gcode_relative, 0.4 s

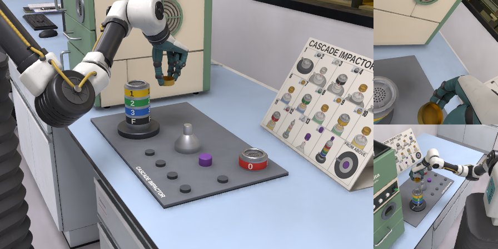R 461 -355 187, 0 0 -100, 100 4 0, 37, tips 15 22 124, 24 75 125, 6 73 125, -10 42 56, -22 42 51. Base. Camera -551 -1095 581, 77 51 -39, 56 -83 0

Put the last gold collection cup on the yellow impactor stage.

G91 G1 X-5.9 Y70.9 Z9.8 A0.3 B0.2 C-12.4 S22.4
